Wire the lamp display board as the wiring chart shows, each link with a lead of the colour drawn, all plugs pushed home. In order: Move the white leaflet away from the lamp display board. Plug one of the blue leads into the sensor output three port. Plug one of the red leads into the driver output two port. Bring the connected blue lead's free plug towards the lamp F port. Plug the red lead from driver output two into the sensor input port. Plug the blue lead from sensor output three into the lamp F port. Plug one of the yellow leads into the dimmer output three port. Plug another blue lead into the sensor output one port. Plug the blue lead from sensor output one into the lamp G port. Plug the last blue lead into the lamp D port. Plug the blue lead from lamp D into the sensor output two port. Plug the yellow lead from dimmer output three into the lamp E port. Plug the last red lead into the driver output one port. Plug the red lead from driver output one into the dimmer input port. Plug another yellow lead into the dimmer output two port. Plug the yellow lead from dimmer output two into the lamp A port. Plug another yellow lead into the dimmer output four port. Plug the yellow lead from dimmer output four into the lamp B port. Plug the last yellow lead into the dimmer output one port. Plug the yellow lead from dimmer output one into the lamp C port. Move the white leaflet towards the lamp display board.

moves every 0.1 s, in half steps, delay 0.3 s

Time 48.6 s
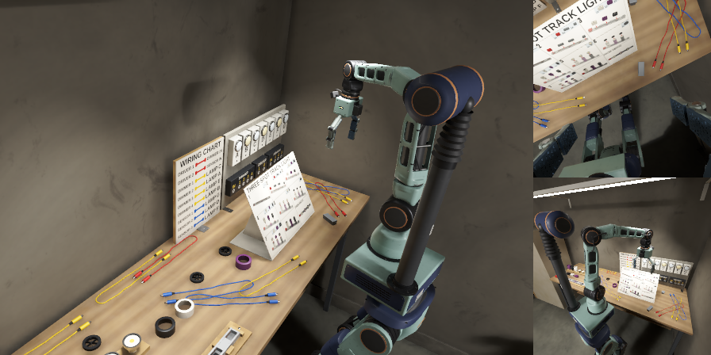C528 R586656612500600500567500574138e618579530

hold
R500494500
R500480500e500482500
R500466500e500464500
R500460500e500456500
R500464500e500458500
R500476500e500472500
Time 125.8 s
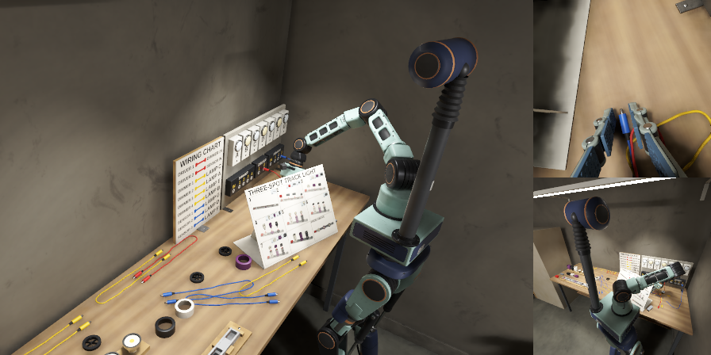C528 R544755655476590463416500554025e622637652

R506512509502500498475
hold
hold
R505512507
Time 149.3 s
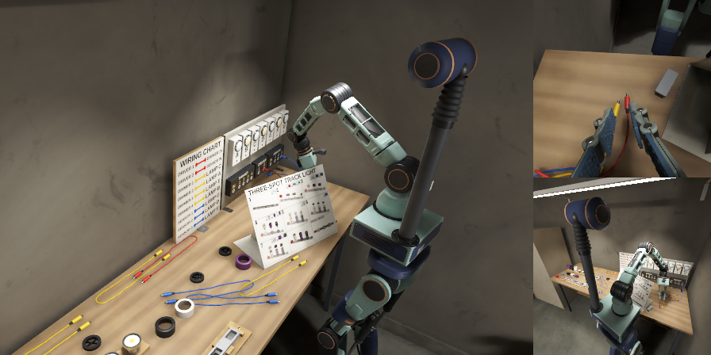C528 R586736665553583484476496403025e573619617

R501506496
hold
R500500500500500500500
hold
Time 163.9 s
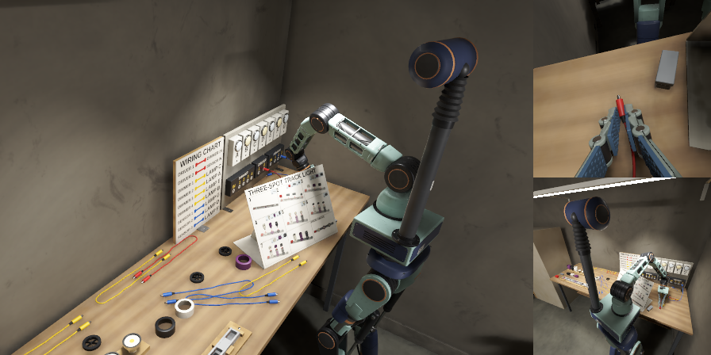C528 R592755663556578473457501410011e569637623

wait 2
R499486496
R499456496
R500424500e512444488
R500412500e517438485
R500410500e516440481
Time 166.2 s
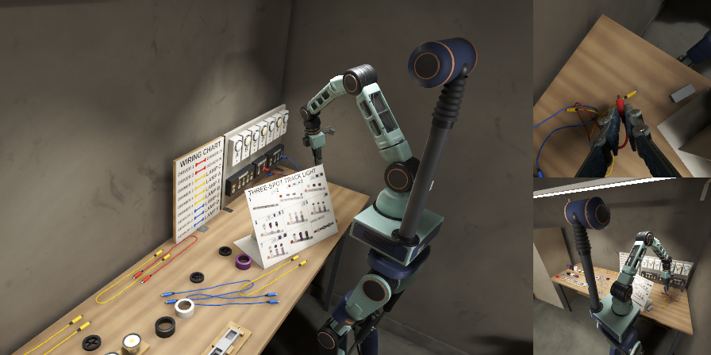C528 R581714677526596509541498409011e592592608

R478500528499450506500
R478498528500450502500
R478498528502448502500
R479500526502450502500
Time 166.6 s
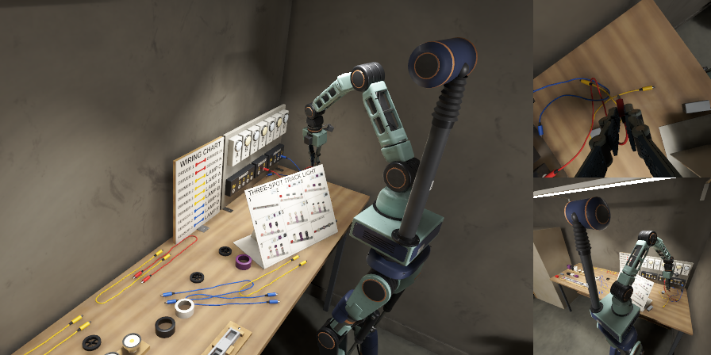C528 R577713682515598514568500427011e597590610

R479498526500450502500
R478498528500448500500
R478498528502448500500
R478500528504450503500e526506523
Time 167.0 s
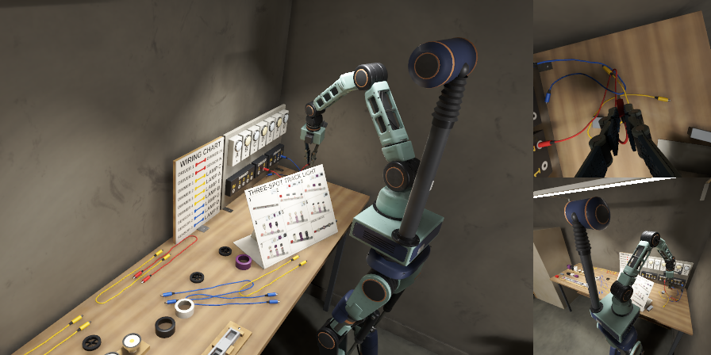C528 R572713688508598519591501458011e600591613

R476498528507450503500e530504522
R479498526511452506500
R479498525515452509500
R479498525517452509500
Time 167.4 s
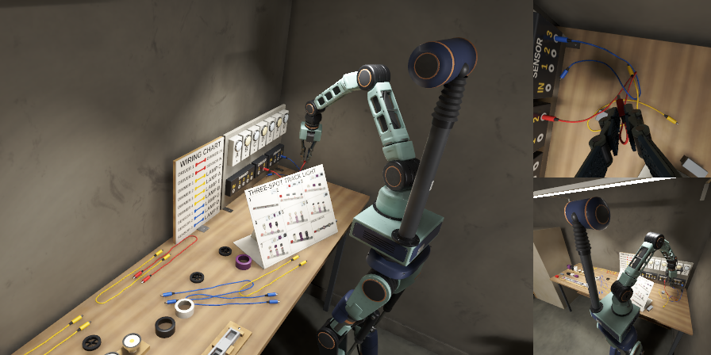C528 R568713694500598522600501496011e605592618

R479498526518454512500
R479500526520454512500
R479498525520454512500
R479498525520454512500
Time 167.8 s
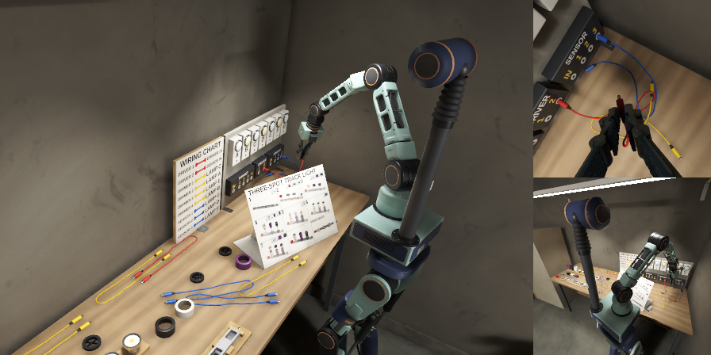C528 R563712700485594530594505532011e612592621

R479498526518454514500
R479498526518454514500
R479496526518458514500
R475498526516464511500
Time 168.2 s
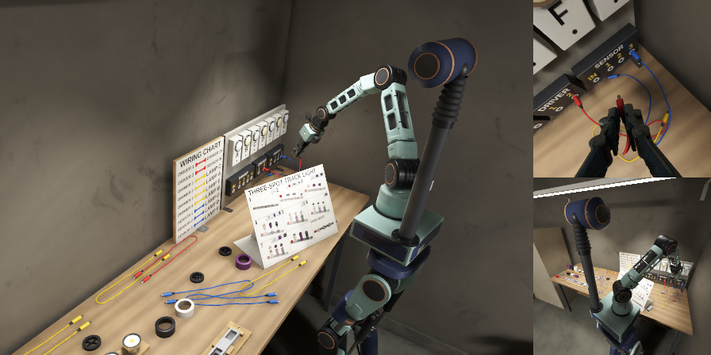C528 R558712706463586535574505567011e627596630

R471504525513472509500
R465508524507484505500
R463510522
R475506512
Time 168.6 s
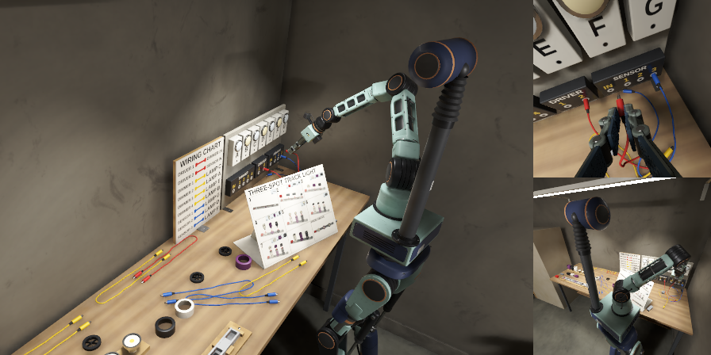C528 R553712711449580533555501583011e639604637

hold
hold
hold
R494524497
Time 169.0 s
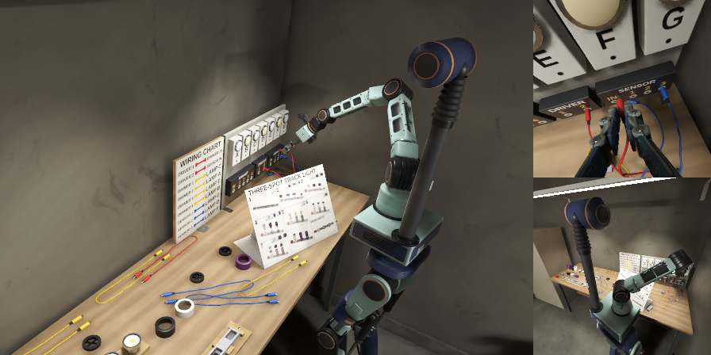C528 R547714715447578532551500586011e638611642

R487550493500498498500
R481568490
R480572488500498500500
R481562490
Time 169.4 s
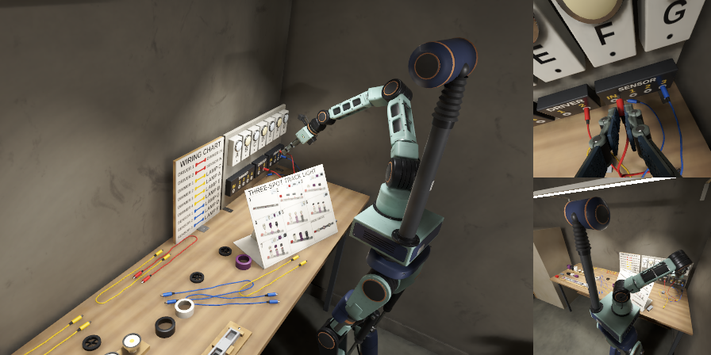C528 R546718714447578532551500586011e636613644

R482546497
R481526503
R482512507
R489504506
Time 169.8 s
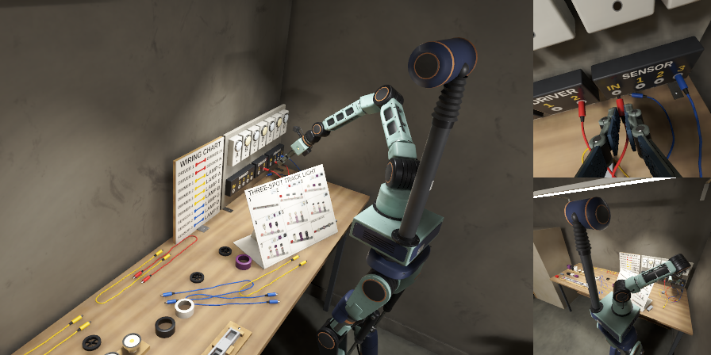C528 R542732713446578531550500587011e631621647

hold
hold
hold
R500498500498498498500
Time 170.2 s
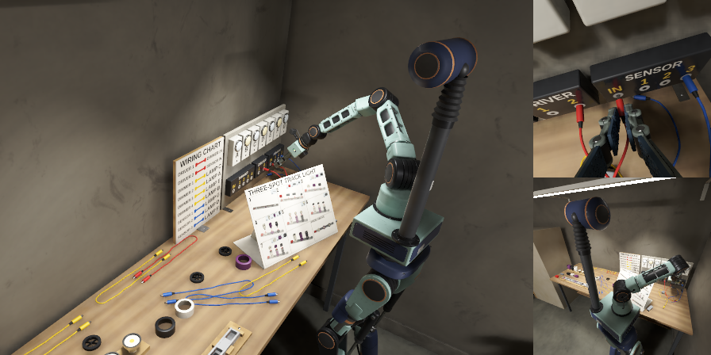C528 R539733714447578531550500586011e628623648

hold
R495498503498498498500
R491498504
R487498506
R486498508502500502500
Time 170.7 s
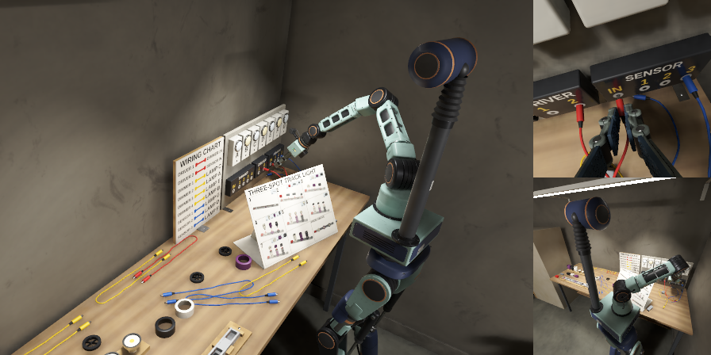C528 R539733714447580530549500587011e628623648

R484498509
R482498509
R478498510
R477498512
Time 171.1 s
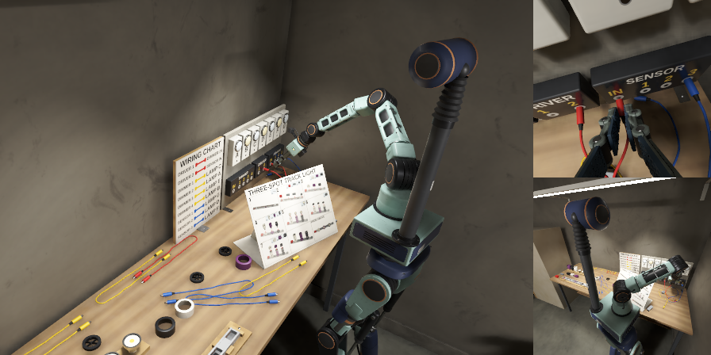C528 R538733714448580529549500587011e627623648

R482498509
hold
hold
R489498506
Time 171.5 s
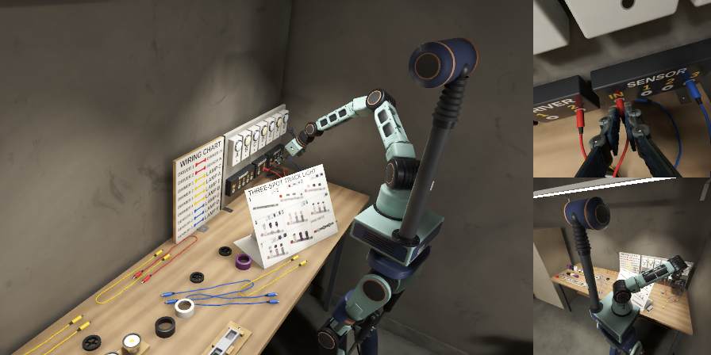C528 R537733715449581529549500587011e626624648

R493500505503500505514
R495500503
hold
hold
R502496498
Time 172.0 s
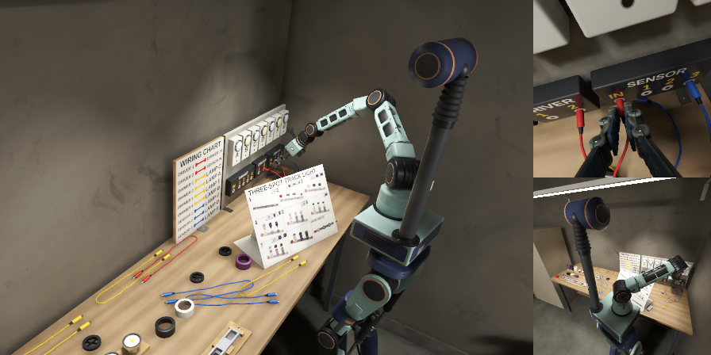C528 R537733715448580529549500587011e626624649

R514480492
R527460487
R538450483498500498500
R541450479497500493500
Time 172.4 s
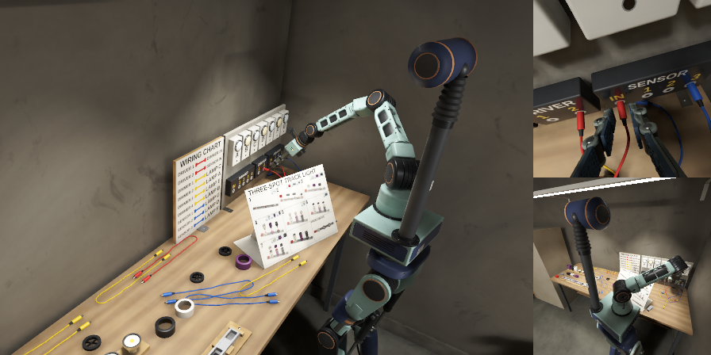C528 R537733715447579530549500587025e626624649

R551448477492500486500
R564442474487500481500
R581434471484500475500
R594428467482500468500e519442455
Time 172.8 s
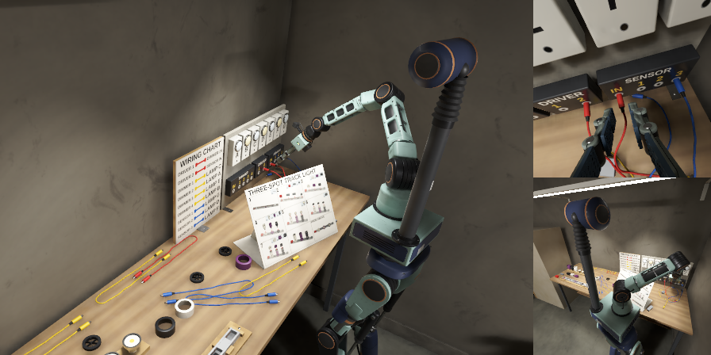C528 R544723711449581530549499587025e632614644

R599424464478500463500
R598426466478500463500
R587434470482500468500
R576442474483500472500
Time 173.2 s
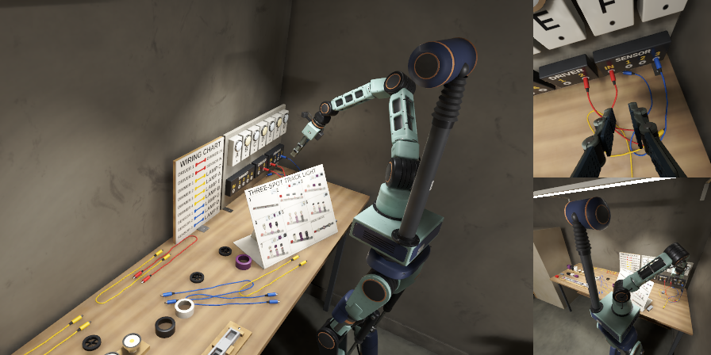C528 R561709705464591521550499587025e637601635

R561456481486500479500
R541470487491500484500
R522484492
hold
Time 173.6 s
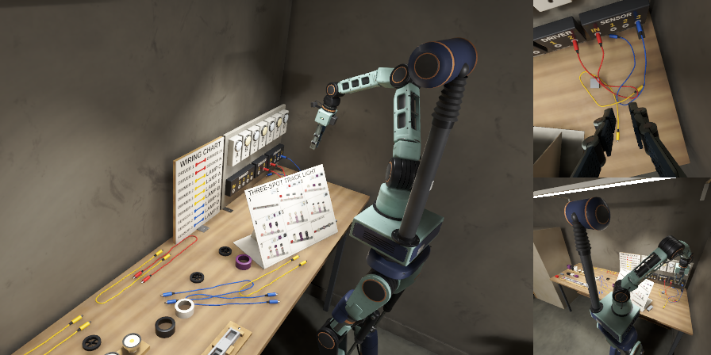C528 R580694698486599508550500587025e637593626

R502500500
hold
hold
hold
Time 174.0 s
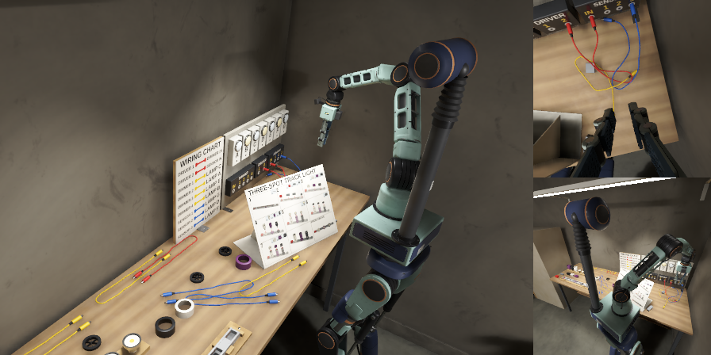C528 R585690696493600505550500587025e637591625

R490522510500510500500
R480546521502522502500
R470566531503532505500
R464578538505538505500
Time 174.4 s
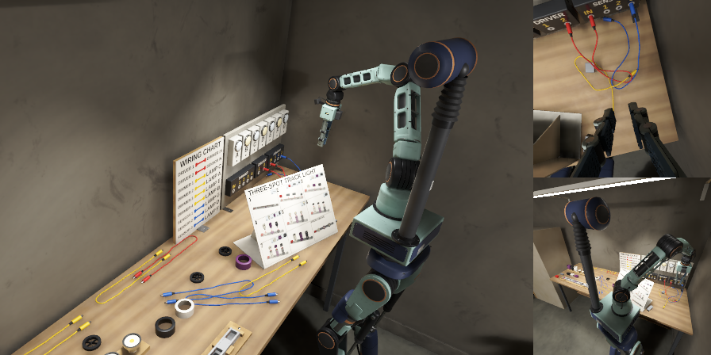C528 R585692697493600505553500585025e636592626

R457588543505542505500e463550544
R455596546507548507500
R456598547507548505500
R457596545509546504500
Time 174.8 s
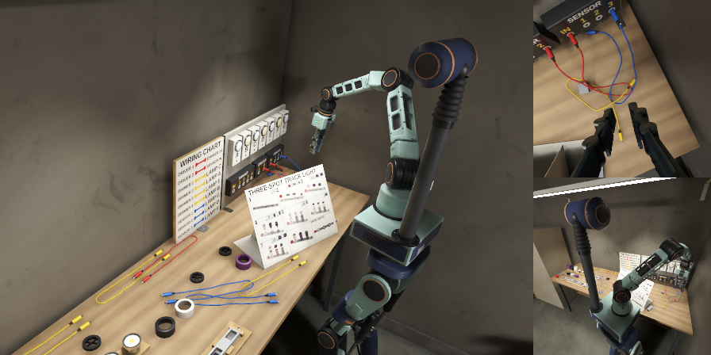C528 R577708705492599509574500568025e629601634

R460586541509542504500
R467572534507536503500
R474554528507528503500
R482538519506520503500
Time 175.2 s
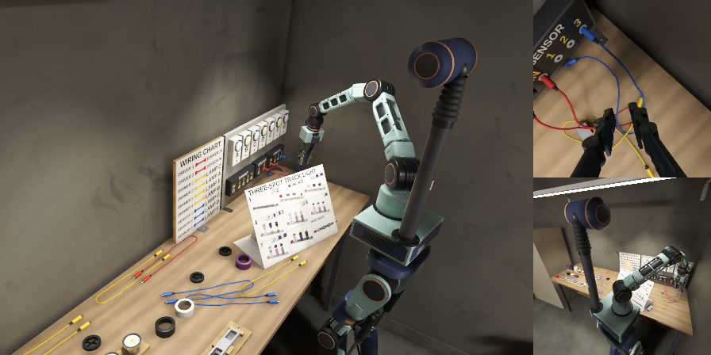C528 R568729714493598516592500539025e616614642

R490518510504510501500
R497506504
hold
hold
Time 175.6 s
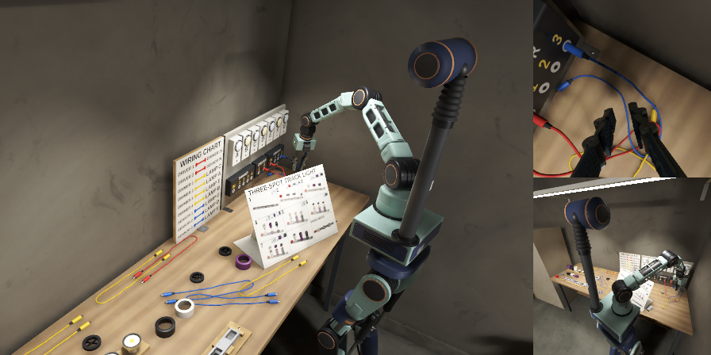C528 R564738719494598520597500524025e610622644

R497524504
R497548506
R495562507
R495560507
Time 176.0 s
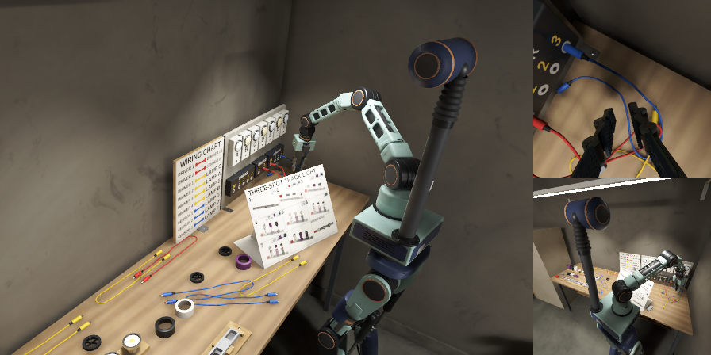C528 R564738719494598521597500524025e609622644

R497548504
R500536502
R500524502
R500516500
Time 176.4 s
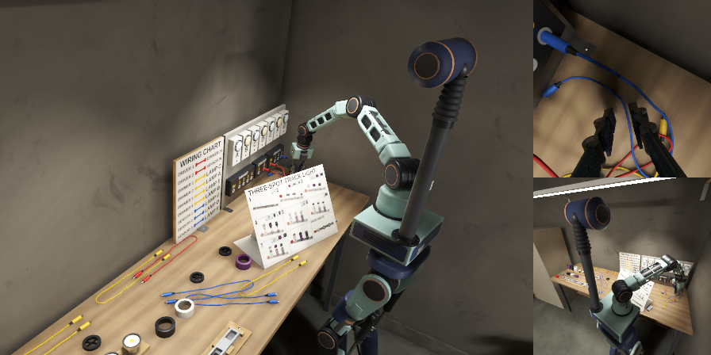C528 R563751720495598520597500525025e607630647

R500508500
hold
R500510500500502502490
R500510500500502502490
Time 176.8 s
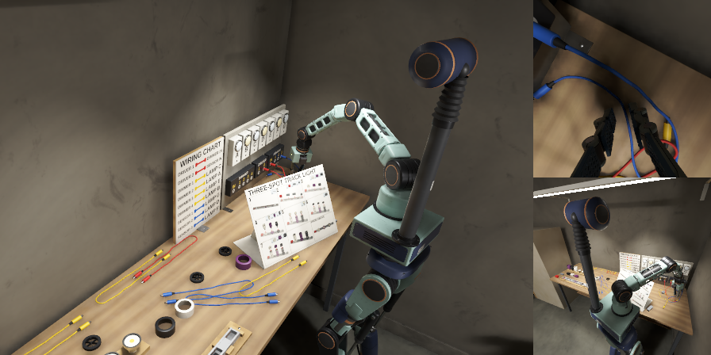C528 R563755720495598521597500525025e606634647

R498510500500500500490
R494508499500498500483
R492508499500500502500
hold
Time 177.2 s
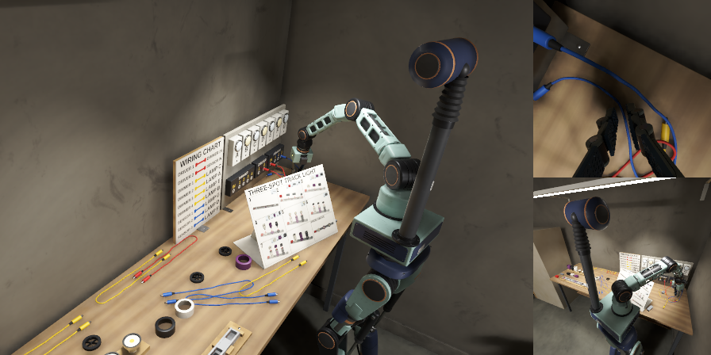C528 R564755721495598521597500524014e606634648

hold
hold
R500494498
R501472496500498500500
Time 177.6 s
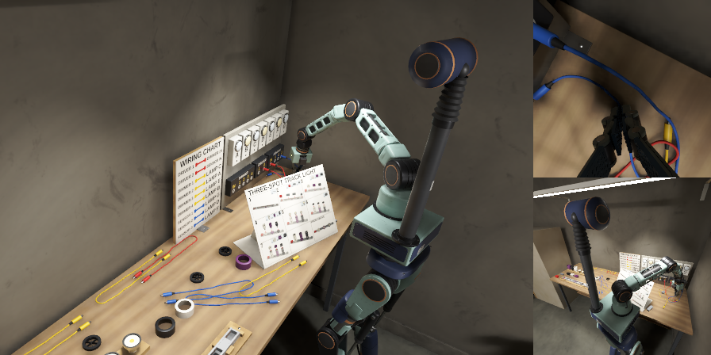C528 R563755721494598521597500524003e606634648

R507458485500494500500e520460494
R518462461500488500500
R528476440498480500500
R531480424498476500500
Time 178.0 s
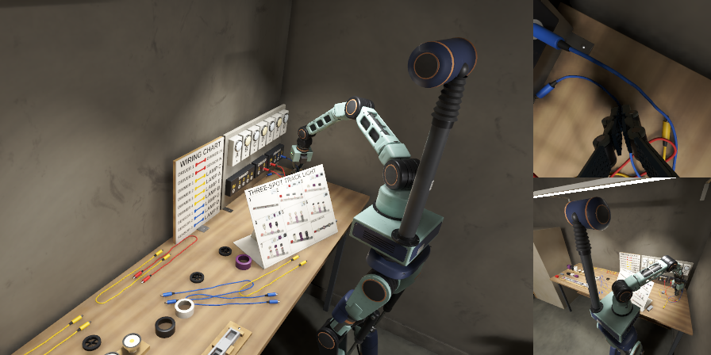C528 R563750719494598521597500526003e608629647

R533482421498474500500
R535484421498474500500
R529494434498478500500
R522510451498484500500
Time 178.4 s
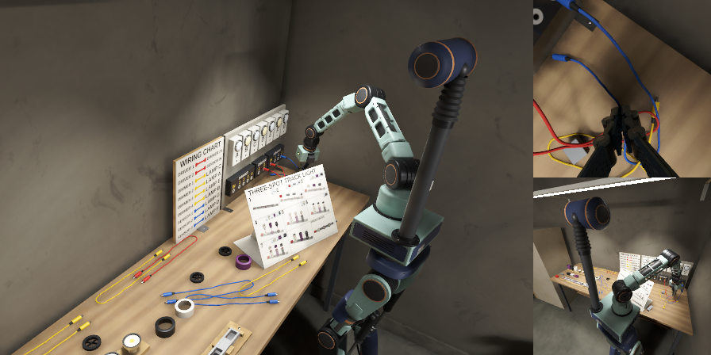C528 R569746706491597520592500539003e613619643

R512522470498490500500
R506530489
R502526498500500500523
R500514500
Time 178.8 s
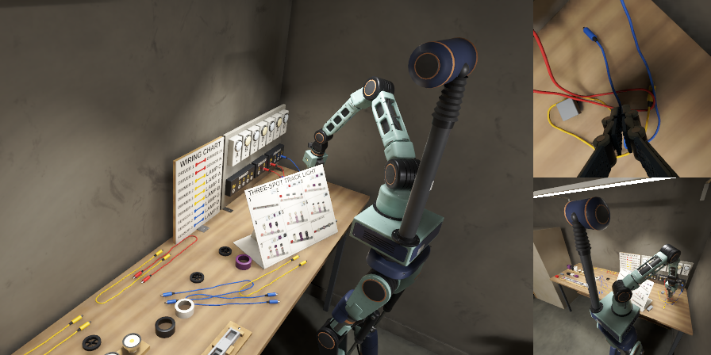C528 R574747693488598518585501553003e618609639

hold
hold
hold
hold
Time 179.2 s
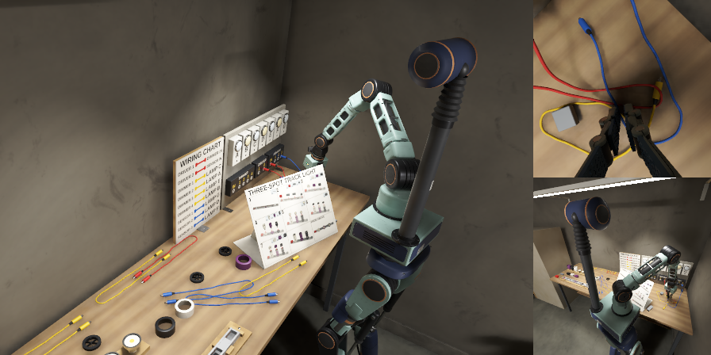C528 R575750693488598518585501553016e617611640

R500490500
R500472498
R503452496
R505438495
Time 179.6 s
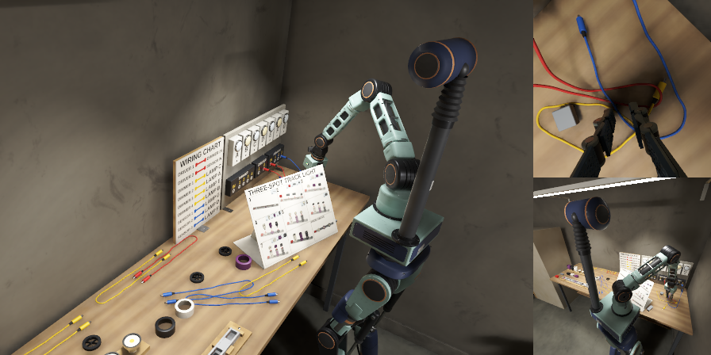C528 R575750692488598518585501553026e617611640

R505434493
R505436493e527464477
R503446494e524472480
R502460498e517480485
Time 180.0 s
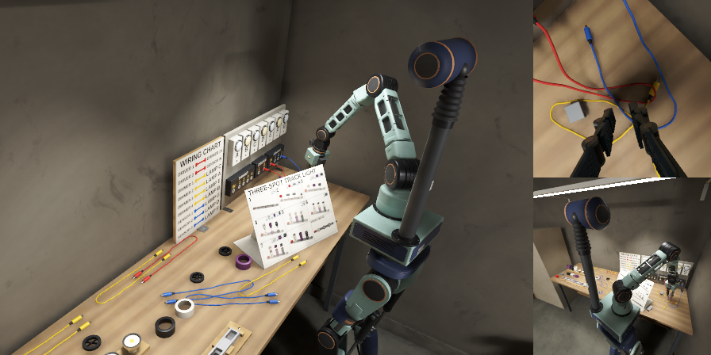C528 R576737691488597519585500553026e621603635

R500476498
R500490498
hold
hold
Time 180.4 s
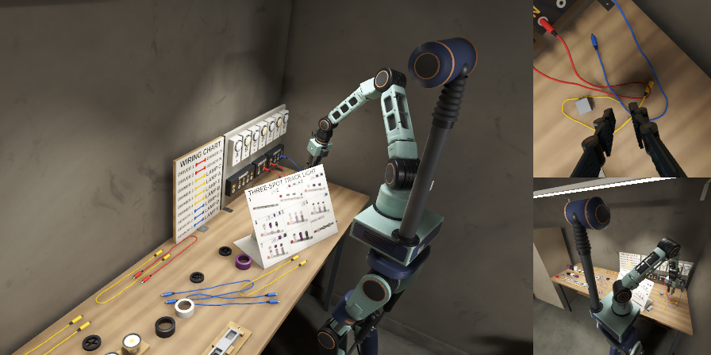C528 R576728690488597519585500553026e625597631

R486506518506494503500
R471514537511490508500
R457522553516486511500
R448524561521482516500
